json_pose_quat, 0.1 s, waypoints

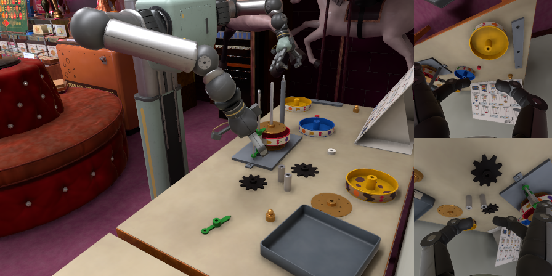R 555 -298 933, 27 41 -87, -75 66 7, 32, tips 0 -26 129, 23 98 133, 0 24 131, -23 101 131. L 362 412 982, 42 -28 -86, 44 90 -7, 41, tips 0 30 129, 23 -103 129, 0 -29 130, -23 -103 129. Base. Camera 942 -1075 1385, -54 73 -43, 82 57 -6
{"right": {"position": [0.555, -0.298, 0.933], "rotation": [0.215, -0.391, 0.885, 0.136], "gripper": 0.032, "thumb": [0.000, -0.026, 0.129], "index": [0.023, 0.098, 0.133], "middle": [0.000, 0.024, 0.131], "ring": [-0.023, 0.101, 0.131]}, "left": {"position": [0.362, 0.412, 0.982], "rotation": [0.245, 0.208, 0.942, -0.093], "gripper": 0.041, "thumb": [0.000, 0.030, 0.129], "index": [0.023, -0.103, 0.129], "middle": [0.000, -0.029, 0.130], "ring": [-0.023, -0.103, 0.129]}, "base": [0.000, 0.000, 0.000]}

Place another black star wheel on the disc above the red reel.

{"right": {"position": [0.530, -0.298, 0.877], "rotation": [0.190, -0.524, 0.813, 0.169], "index": [0.023, 0.102, 0.130], "ring": [-0.023, 0.103, 0.128]}, "left": {"rotation": [0.244, 0.212, 0.942, -0.094], "middle": [0.000, -0.028, 0.130], "ring": [-0.023, -0.101, 0.130]}}
